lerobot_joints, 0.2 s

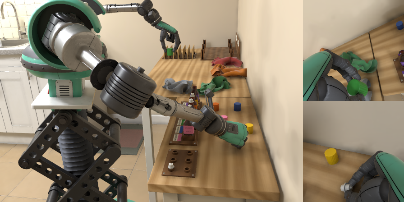R joints 65 57 -97 97 9 -19 124, 540 -156 16, 15 63 -76, 97 -24 -1, 1, tips 15 35 124, 16 58 125, 6 44 70, -9 40 62, -21 39 56. L joints 76 101 -67 135 72 -61 42, 406 330 249, -1 -1 -100, -100 0 1, 22, tips 15 -26 125, 24 -63 126, 7 -64 125, -10 -42 58, -22 -41 52. Torso joints 264. Camera 199 -1050 524, 7 93 -35, 99 -10 -7
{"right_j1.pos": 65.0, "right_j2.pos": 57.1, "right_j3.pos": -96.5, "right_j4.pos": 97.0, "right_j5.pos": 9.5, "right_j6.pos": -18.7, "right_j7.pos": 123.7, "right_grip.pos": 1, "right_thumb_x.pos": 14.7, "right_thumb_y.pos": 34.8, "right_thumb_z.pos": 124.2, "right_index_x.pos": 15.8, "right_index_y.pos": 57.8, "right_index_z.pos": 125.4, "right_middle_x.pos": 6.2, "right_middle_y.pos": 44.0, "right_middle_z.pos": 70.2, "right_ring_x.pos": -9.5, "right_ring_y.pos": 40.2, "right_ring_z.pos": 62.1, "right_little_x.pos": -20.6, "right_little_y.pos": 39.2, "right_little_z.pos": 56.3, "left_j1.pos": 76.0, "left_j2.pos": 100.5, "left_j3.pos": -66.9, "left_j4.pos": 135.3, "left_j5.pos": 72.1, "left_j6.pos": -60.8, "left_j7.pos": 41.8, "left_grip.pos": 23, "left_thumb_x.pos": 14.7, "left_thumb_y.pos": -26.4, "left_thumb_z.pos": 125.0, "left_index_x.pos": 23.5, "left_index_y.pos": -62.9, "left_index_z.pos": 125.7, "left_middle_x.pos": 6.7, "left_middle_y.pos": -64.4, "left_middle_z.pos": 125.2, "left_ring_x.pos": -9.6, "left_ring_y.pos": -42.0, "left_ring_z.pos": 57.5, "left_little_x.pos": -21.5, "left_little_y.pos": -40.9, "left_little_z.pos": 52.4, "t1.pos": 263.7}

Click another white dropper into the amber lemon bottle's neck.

{"right_j1.pos": 65.0, "right_j2.pos": 57.2, "right_j3.pos": -96.5, "right_j4.pos": 97.0, "right_j5.pos": 9.5, "right_j6.pos": -18.7, "right_j7.pos": 123.7, "right_grip.pos": 1, "right_thumb_x.pos": 15.3, "right_thumb_y.pos": 44.3, "right_thumb_z.pos": 121.3, "right_index_x.pos": 17.8, "right_index_y.pos": 47.8, "right_index_z.pos": 122.3, "right_middle_x.pos": 6.2, "right_middle_y.pos": 44.0, "right_middle_z.pos": 67.2, "right_ring_x.pos": -9.4, "right_ring_y.pos": 40.2, "right_ring_z.pos": 59.1, "right_little_x.pos": -20.6, "right_little_y.pos": 39.2, "right_little_z.pos": 54.3, "left_j1.pos": 76.0, "left_j2.pos": 100.5, "left_j3.pos": -66.9, "left_j4.pos": 135.3, "left_j5.pos": 72.1, "left_j6.pos": -60.8, "left_j7.pos": 41.8, "left_grip.pos": 7, "left_thumb_x.pos": 15.6, "left_thumb_y.pos": -35.4, "left_thumb_z.pos": 123.3, "left_index_x.pos": 22.5, "left_index_y.pos": -57.2, "left_index_z.pos": 124.0, "left_middle_x.pos": 6.6, "left_middle_y.pos": -62.5, "left_middle_z.pos": 124.8, "left_ring_x.pos": -9.7, "left_ring_y.pos": -42.1, "left_ring_z.pos": 57.3, "left_little_x.pos": -20.9, "left_little_y.pos": -41.0, "left_little_z.pos": 53.0, "t1.pos": 263.7}
